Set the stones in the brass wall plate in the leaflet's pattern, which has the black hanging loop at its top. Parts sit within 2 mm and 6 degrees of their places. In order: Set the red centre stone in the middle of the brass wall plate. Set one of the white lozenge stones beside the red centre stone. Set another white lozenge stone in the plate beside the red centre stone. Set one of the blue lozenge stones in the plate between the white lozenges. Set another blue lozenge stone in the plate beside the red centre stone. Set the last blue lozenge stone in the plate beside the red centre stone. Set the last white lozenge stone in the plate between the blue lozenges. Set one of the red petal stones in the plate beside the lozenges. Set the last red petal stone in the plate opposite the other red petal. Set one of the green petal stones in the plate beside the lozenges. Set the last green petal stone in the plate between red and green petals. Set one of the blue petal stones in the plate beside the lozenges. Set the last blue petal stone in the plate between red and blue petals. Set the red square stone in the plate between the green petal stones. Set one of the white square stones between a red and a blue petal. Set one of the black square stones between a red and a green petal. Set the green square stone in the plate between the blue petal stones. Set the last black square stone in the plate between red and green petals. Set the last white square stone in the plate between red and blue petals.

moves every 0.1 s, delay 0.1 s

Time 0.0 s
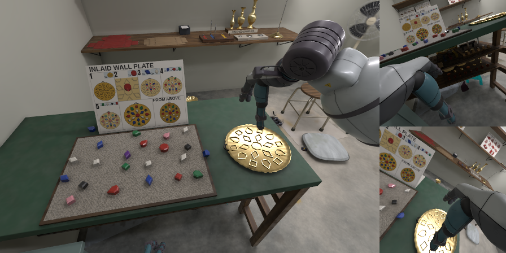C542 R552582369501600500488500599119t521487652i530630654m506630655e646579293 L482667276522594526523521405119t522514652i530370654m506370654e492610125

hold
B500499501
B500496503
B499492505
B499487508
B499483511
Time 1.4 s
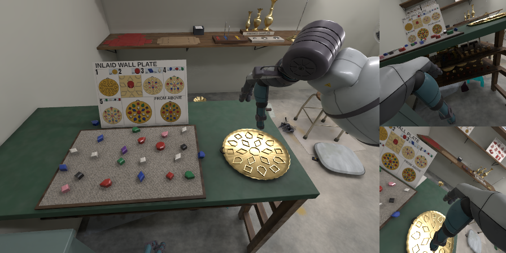C542 R552582369501600500488500599119t521487652i530630654m506630655e647579295 L482667276522594526523521405119t522514652i530370654m506370654e495610125

B498462525
B498461526
B498461526
B498462526
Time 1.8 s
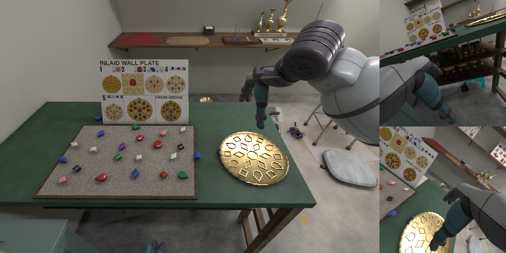C542 R552582369501600500488500599119t521487652i530630654m506630655e646579294 L482667276522594526523521405119t522514652i530370654m506370654e492610125

B498463525
B498464524
B498466523
B498468521
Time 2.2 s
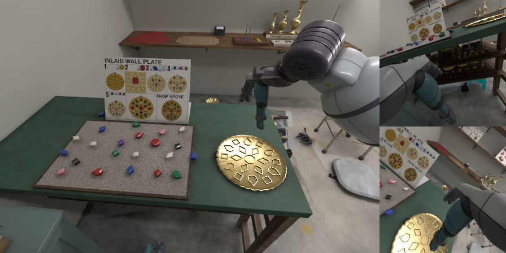C542 R552582369501600500488500599119t521487652i530630654m506630655e645579294 L481667276522594526523521405119t522514652i530370654m506370654e492610125

B498471519
B499474517
B499478515
B499482513
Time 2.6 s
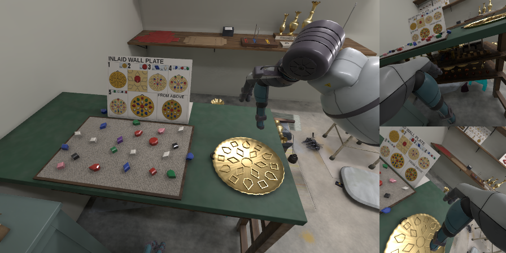C542 R552582369500600500488500599119t521487652i530630654m506630655e645579293 L481667276522594526523521405119t522514652i530370654m506370654e492610125

B499485510
B499489507
B499493504
hold
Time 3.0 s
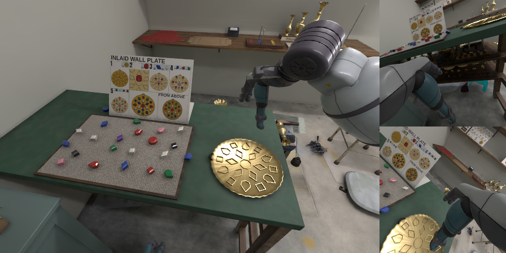C542 R552582369500600500488500599119t521487652i530630654m506630655e645579293 L481667276522594526523521405119t522514652i530370654m506370654e492610125

hold
hold
Li499500500m500502500
Li497500500m500524498
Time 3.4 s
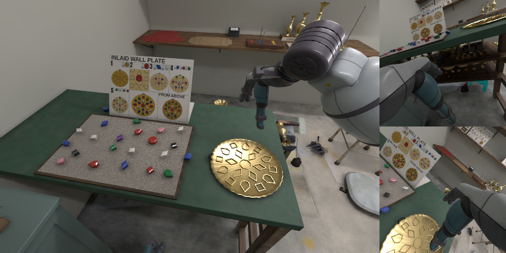C542 R552582369501600500488500599119t521487652i530630654m506630655e646579293 L482667276522594526523521405119t522514652i530370653m506370654e493610125

Li495500500m500554482
Li493500499m502567454
Lm503550448
Lm502523461
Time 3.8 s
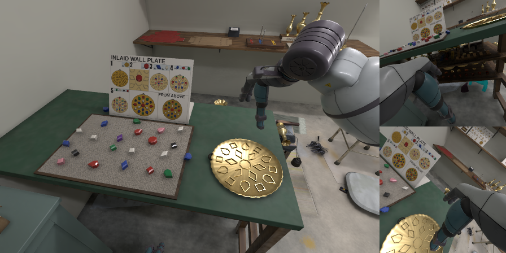C542 R552582369501600500488500599119t521487652i530630654m506630655e646579293 L482667276522594526523521405087t522514652i523373654m507440614e492610125

Lm501506484
Lm500502492
Li499501500m500500494
R506499501 Lt500497501i499504501
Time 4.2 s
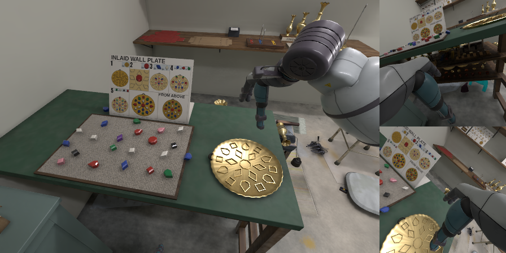C542 R552582369501600500488500599119t521487652i530630654m506630655e646579293 L481667276522594526523521405084t522514652i522374654m508446596e492610125

R514498502 Lt500493501i500507500m500500498
R528496503 Lt500490501i500507499
R540495504 Lt500489501i500508499
R548494505 Lt500490500i500508499
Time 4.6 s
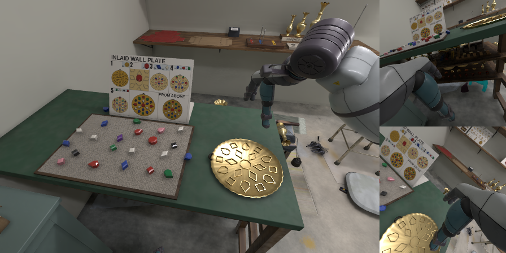C542 R563581371501600500488500599119t521487652i530630654m506630655e653574286 L482667276522594526523521405068t522504653i522386655m508446593e492610125

R549493505 Lt500490500i500509500
R548493505 Lt500489500i500511500
R548493505 Lt500489500i500511500
R549493506 Lt500489500i500511500
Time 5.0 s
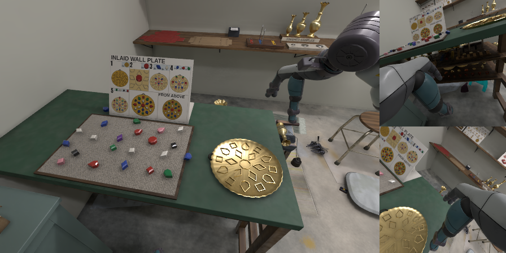C542 R583578373501600500488500599119t521487652i530630654m506630655e663564272 L482667276522594526523521405049t522491653i522398654m508446593e492610125

R549493505 Lt500490500i500510500
R549493505 Lt500490500i500505500
R548493505 Lt500497500i499500500
R548493506 Lt500493499i501509499m500500498
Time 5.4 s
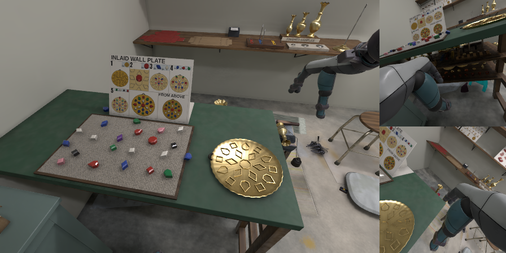C542 R601575375500600499488501599119t521487652i530630654m506630655e670552259 L481667276522594526523521405034t522481653i522406654m508446593e492610125

R548494506 Lt500501500i500501500m501500500
R549494505 Lt499498500i500502500m500500501
R549493505 Lt500496500i500503500m500500501
R545493505 Lt501483497i502517497m500500497
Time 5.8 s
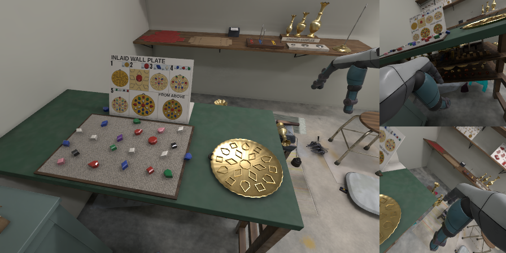C542 R622572378500600499488501599119t521487652i530630654m506630655e674540250 L482667276522594526523521405031t521479653i522408654m509446593e492610125

R539495505 Lt500499500i500499500m500499500
R530497503 Lt499502501m500500501
R521497502
R512498501 Lt500503500
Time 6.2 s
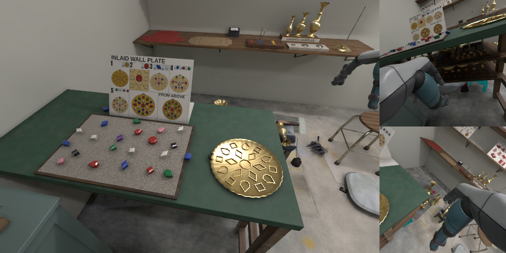C542 R637570379500600500488500599119t521487652i530630654m506630655e674535246 L481667276522594526523521405026t521474653i522410654m509446593e492610125

hold
hold
hold
L498500500
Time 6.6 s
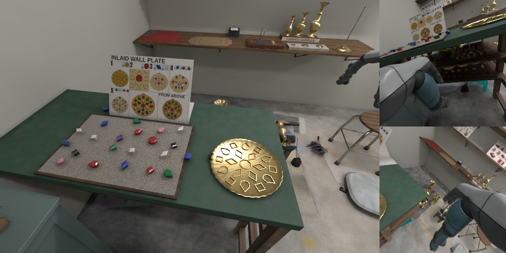C542 R639570380500600500488500599119t521487652i530630654m506630655e674534246 L482667276522594526523521405029t521476653i522408654m509446593e492610125

L490501502502502498500e467512496
L480501505504504496500e432522494
L470499508505506493500e414525497
L463497509505507491500e419520503
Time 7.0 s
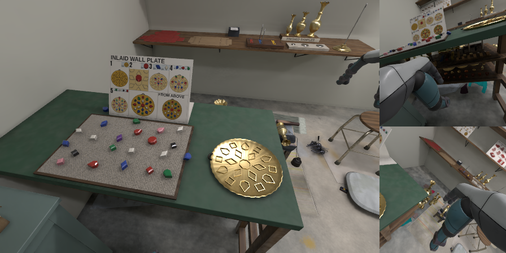C542 R639570380500600500488500599119t521487652i530630654m506630655e674534246 L476667277526592528520524405029t521476653i522408654m509446593e469617124

L460494511505508491500e425515507
L457488513504510490500e425514514
L454482515503512489500e428515521
L455474516501514488500e434516529
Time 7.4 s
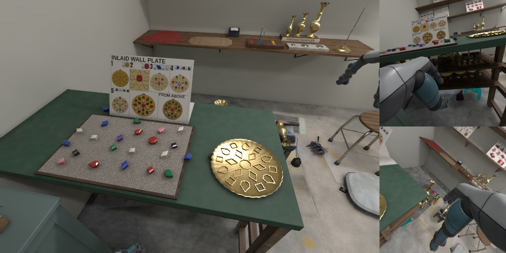C542 R639570380500600500488500599119t521487652i530630654m506630655e674534246 L457662282545584529509528404029t521476653i522408654m509446593e437624129

L459467518498514489500e428512535
L465462519496513491500e422505540
L470460521494513492500e423502545
L476457522493512494500e430500551
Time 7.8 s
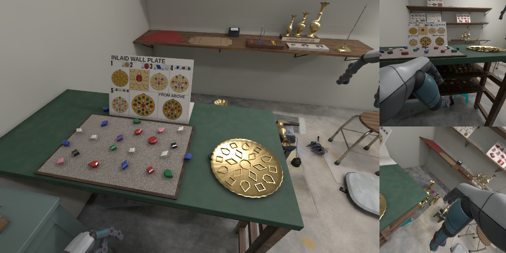C542 R639570380500600500488500599119t521487652i530630654m506630655e674534246 L444648288560579516495524403029t521476653i522408654m509446593e406627145

L480455524491510496500e444504556
L485454526491508498500e449502561
L489454528491507500500e447495564
L493455529490506502500
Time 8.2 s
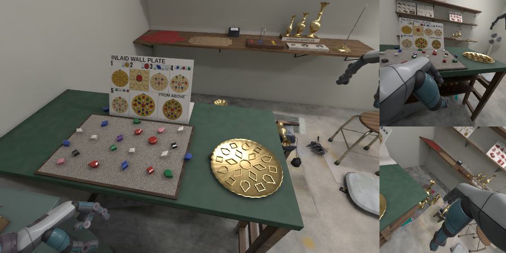C542 R639570380500600500488500599119t521487652i530630654m506630655e674534246 L435627299564577496481511403029t521476653i522408654m509446593e382626170

L496456531490504503500
L500461531492501504500
L503465529493500505500
R501500500 L504470527494499506500
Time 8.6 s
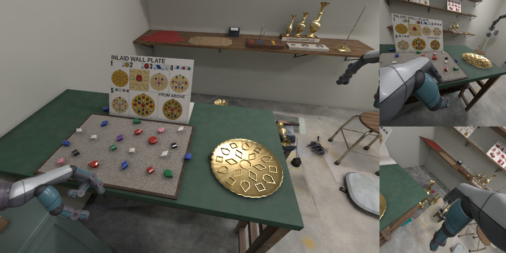C542 R639570380501600500488501599119t521487652i530630654m506630655e674534246 L434612310560579484477498403029t521476653i522408654m509446593e362617198

L505474527495498506500
L506478527496498506500e479473549
L507480527496498507500
L508482528497496508500
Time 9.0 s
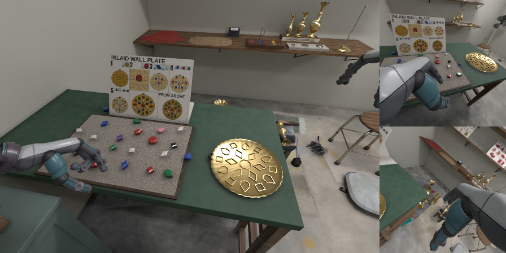C542 R639570380501600500488500599119t521487652i530630654m506630655e674535246 L436602321552583479480488403029t521476653i522408654m509446593e352605221

L510483529498496508500
L511485530498495508500
L513487533498494510500
L514490537499494511500
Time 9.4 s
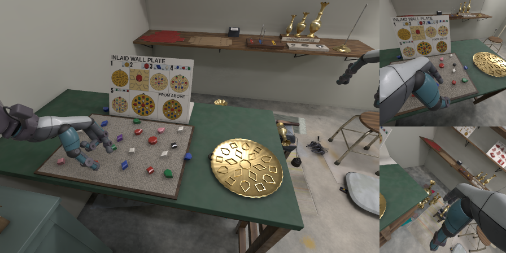C542 R639570380501600500488501599119t521487652i530630654m506630655e674535246 L439595334543587477488481403029t521476653i522408654m509446593e354601244

L517494541500493513500
L520499545501491515500
L522505547503491515500
L522512547505491515500
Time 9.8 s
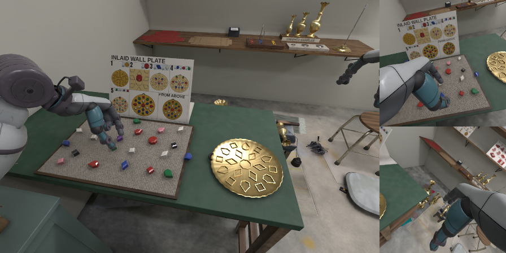C542 R639570380501600500488501599119t521487652i530630654m506630655e674535246 L446594352528594481503479402029t521476653i522408654m509446593e365598269

L521520544506492514500
L520526541507492513500
L518533537508493512500
L517537533509495510500
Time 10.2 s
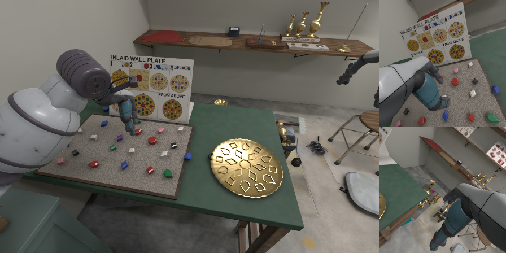C542 R639570380501600500488500599119t521487652i530630654m506630655e674535246 L453603371511599490518488402029t521476653i522408654m509446593e377599284

L514538527509497508500
L510536520508498505500
L507531513506499503500
L504527507504500502500
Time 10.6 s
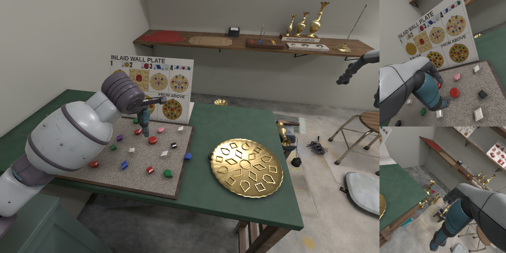C542 R639570380500600500488500599119t521487652i530630654m506630655e674534246 L458619383500600501523500403029t521476653i522408654m509446593e383604285

L502520504503500501500
L501515502
L501509500
hold
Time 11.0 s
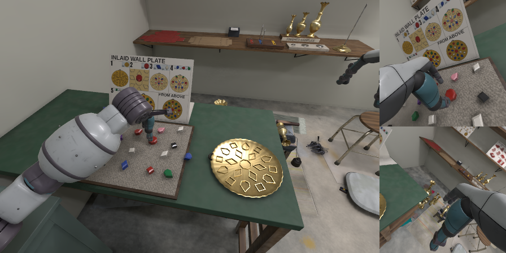C542 R639570380500600500488500599119t521487652i530630654m506630655e674534246 L459625384499600503523503403029t521476653i522408654m509446593e384607283

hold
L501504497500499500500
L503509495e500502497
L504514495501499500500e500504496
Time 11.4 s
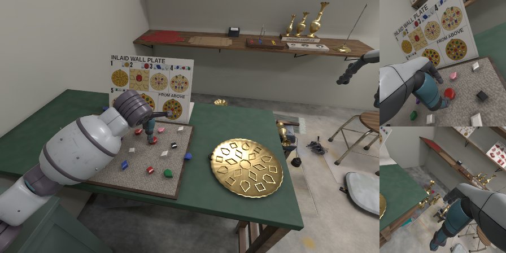C542 R639570380500600500488500599119t521487652i530630654m506630655e674534246 L459627383499600503524503403029t521476653i522408654m509446593e384608282

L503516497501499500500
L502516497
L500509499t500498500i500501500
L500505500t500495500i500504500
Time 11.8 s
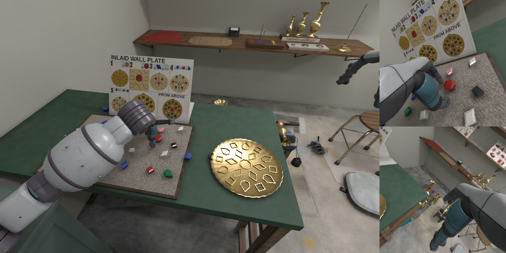C542 R639570380500600500488500599119t521487652i530630654m506630655e674534246 L460633382499600504525504403029t521476653i522408654m509446593e384610280

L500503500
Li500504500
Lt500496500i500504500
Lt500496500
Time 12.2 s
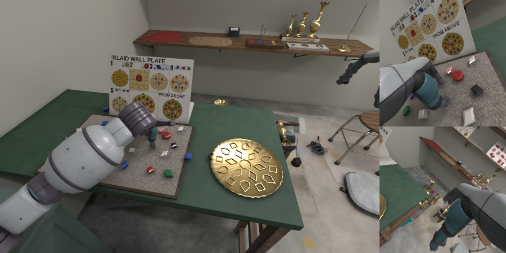C542 R639570380500600500488500599119t521487652i530630654m506630655e674534246 L460633382499600504525504403024t521473653i522412654m509446593e384611280

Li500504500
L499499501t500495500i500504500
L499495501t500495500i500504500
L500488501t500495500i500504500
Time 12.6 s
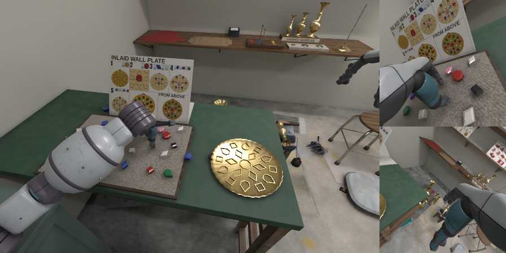C542 R639570380500600500488500599119t521487652i530630654m506630655e674534246 L460633382499600504525504403017t521469653i523417655m509446593e384610280

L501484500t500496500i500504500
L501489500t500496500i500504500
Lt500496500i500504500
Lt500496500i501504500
